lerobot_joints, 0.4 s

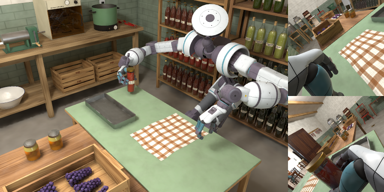R joints 60 71 -30 111 137 -36 12, 677 -237 922, -17 95 -27, 98 17 1, 53, tips 19 19 153, 30 90 155, 6 93 155. L joints -9 86 51 117 76 -63 25, 640 518 914, 1 0 -100, -100 4 -1, 56, tips 21 -20 153, 30 -96 155, 6 -96 154. Torso joints 292. Base. Camera 1518 1295 1797, -46 -73 -50, -85 53 0
{"right_j1.pos": 60.0, "right_j2.pos": 70.6, "right_j3.pos": -29.6, "right_j4.pos": 110.5, "right_j5.pos": 137.3, "right_j6.pos": -35.8, "right_j7.pos": 12.3, "right_grip.pos": 44, "right_thumb_x.pos": 19.5, "right_thumb_y.pos": 18.6, "right_thumb_z.pos": 153.2, "right_index_x.pos": 30.2, "right_index_y.pos": 90.4, "right_index_z.pos": 154.7, "right_middle_x.pos": 5.7, "right_middle_y.pos": 92.8, "right_middle_z.pos": 154.9, "left_j1.pos": -8.6, "left_j2.pos": 85.9, "left_j3.pos": 51.0, "left_j4.pos": 117.2, "left_j5.pos": 75.5, "left_j6.pos": -62.6, "left_j7.pos": 24.7, "left_grip.pos": 47, "left_thumb_x.pos": 21.4, "left_thumb_y.pos": -20.0, "left_thumb_z.pos": 153.0, "left_index_x.pos": 29.6, "left_index_y.pos": -96.0, "left_index_z.pos": 154.6, "left_middle_x.pos": 6.0, "left_middle_y.pos": -96.1, "left_middle_z.pos": 154.2, "t1.pos": 291.8, "forward.pos": 0.0, "left.pos": 0.0, "turn_left.pos": 0.0}

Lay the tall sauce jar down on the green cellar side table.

{"right_j1.pos": 76.5, "right_j2.pos": 66.0, "right_j3.pos": -40.1, "right_j4.pos": 116.9, "right_j5.pos": 103.1, "right_j6.pos": -37.8, "right_j7.pos": 42.8, "right_grip.pos": 32, "right_thumb_x.pos": 23.6, "right_thumb_y.pos": 49.3, "right_thumb_z.pos": 147.3, "right_index_x.pos": 29.9, "right_index_y.pos": 71.3, "right_index_z.pos": 150.5, "right_middle_x.pos": 5.9, "right_middle_y.pos": 81.1, "right_middle_z.pos": 152.0, "left_j1.pos": -8.6, "left_j2.pos": 85.8, "left_j3.pos": 51.0, "left_j4.pos": 117.2, "left_j5.pos": 75.5, "left_j6.pos": -62.5, "left_j7.pos": 24.7, "left_grip.pos": 47, "left_thumb_x.pos": 21.3, "left_thumb_y.pos": -19.3, "left_thumb_z.pos": 153.1, "left_index_x.pos": 29.6, "left_index_y.pos": -96.1, "left_index_z.pos": 154.6, "left_middle_x.pos": 6.0, "left_middle_y.pos": -96.3, "left_middle_z.pos": 154.2, "t1.pos": 292.9, "forward.pos": 0.0, "left.pos": -0.1, "turn_left.pos": 0.0}
